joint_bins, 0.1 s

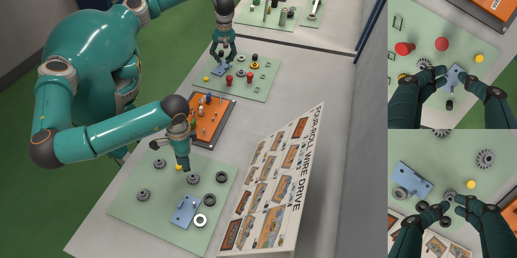R joints 99 75 -64 97 97 -95 -84, 520 -277 99, 1 1 -100, -64 77 0, 7, tips 0 -13 145, 12 11 146, -12 11 146. L joints 100 80 -64 114 -79 96 -99, 452 255 106, -1 3 -100, -92 -39 0, 18, tips 0 18 146, 12 -17 146, -12 -17 147. Torso joints 424. Base. Camera 768 -661 786, -31 57 -76, 91 41 -6

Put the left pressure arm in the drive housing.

124 131 130 123 126 128 84 37 128 128 128 128 128 128 128 128 128 119 136 130 126 127 124 80 37 128 128 128 128 128 128 128 128 128 128 128 128 128
